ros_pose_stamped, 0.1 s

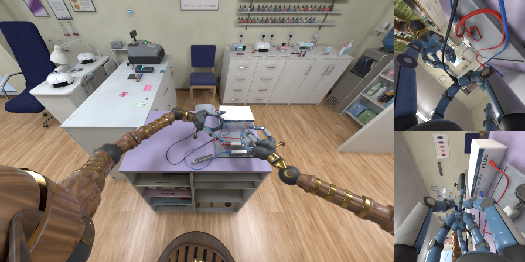R 687 -170 144, 83 56 1, -39 58 -71, 35, tips 0 -27 179, 27 0 179, 0 28 179, -27 0 179. L 729 -35 129, -2 -99 -15, 0 15 -99, 3, tips 0 11 163, 117 0 177, 0 -12 163, -125 0 174. Base. Camera 116 13 702, 68 12 -72, 17 -98 0
right_pose: {position: {x: 0.6869, y: -0.1697, z: 0.1439}, orientation: {x: -0.451, y: 0.543, z: -0.067, w: 0.706}}
right_gripper: {position: 0.0353}
right_thumb: {thumb_x: 0.0000, thumb_y: -0.0274, thumb_z: 0.1788}
right_index: {index_x: 0.0270, index_y: 0.0001, index_z: 0.1787}
right_middle: {middle_x: -0.0001, middle_y: 0.0275, middle_z: 0.1791}
right_ring: {ring_x: -0.0274, ring_y: 0.0005, ring_z: 0.1785}
left_pose: {position: {x: 0.7295, y: -0.0350, z: 0.1286}, orientation: {x: -0.006, y: -0.758, z: 0.652, w: 0.007}}
left_gripper: {position: 0.0032}
left_thumb: {thumb_x: 0.0000, thumb_y: 0.0108, thumb_z: 0.1626}
left_index: {index_x: 0.1168, index_y: -0.0002, index_z: 0.1766}
left_middle: {middle_x: -0.0001, middle_y: -0.0120, middle_z: 0.1628}
left_ring: {ring_x: -0.1251, ring_y: -0.0001, ring_z: 0.1735}
base: {forward: 0.0000, left: 0.0000, turn_left: 0.000}

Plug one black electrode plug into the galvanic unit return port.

right_pose: {position: {x: 0.7005, y: -0.1428, z: 0.1328}, orientation: {x: -0.450, y: 0.545, z: -0.067, w: 0.704}}
right_thumb: {thumb_x: 0.0000, thumb_y: -0.0273, thumb_z: 0.1792}
right_index: {index_x: 0.0271, index_y: 0.0000, index_z: 0.1786}
right_middle: {middle_x: -0.0003, middle_y: 0.0279, middle_z: 0.1787}
right_ring: {ring_x: -0.0282, ring_y: -0.0003, ring_z: 0.1790}
left_pose: {position: {x: 0.7309, y: -0.0585, z: 0.1273}, orientation: {x: 0.000, y: -0.712, z: 0.702, w: 0.003}}
left_gripper: {position: 0.0000}
left_thumb: {thumb_x: 0.0000, thumb_y: 0.0023, thumb_z: 0.1562}
left_index: {index_x: 0.1171, index_y: -0.0002, index_z: 0.1765}
left_middle: {middle_x: -0.0003, middle_y: 0.0019, middle_z: 0.1524}
left_ring: {ring_x: -0.1287, ring_y: -0.0002, ring_z: 0.1711}
